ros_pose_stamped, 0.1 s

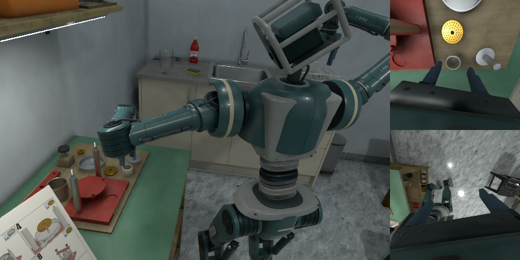R 292 -297 1291, 0 0 -100, 0 -100 0, 110. L 266 505 888, 0 1 -100, 81 -58 -1, 60. Base. Camera -639 503 1533, 84 -26 -49, -25 -97 8
right_pose: {position: {x: 0.2921, y: -0.2971, z: 1.2910}, orientation: {x: -1.000, y: 0.001, z: 0.000, w: 0.000}}
right_gripper: {position: 0.1100}
left_pose: {position: {x: 0.2662, y: 0.5047, z: 0.8879}, orientation: {x: -0.889, y: -0.458, z: 0.000, w: 0.003}}
left_gripper: {position: 0.0604}
base: {forward: 0.0000, left: 0.0000, turn_left: 0.000}

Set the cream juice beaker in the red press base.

left_pose: {position: {x: 0.2652, y: 0.5050, z: 0.8849}, orientation: {x: -0.889, y: -0.458, z: 0.000, w: 0.003}}
base: {forward: -0.0001, left: 0.0000, turn_left: 0.000}
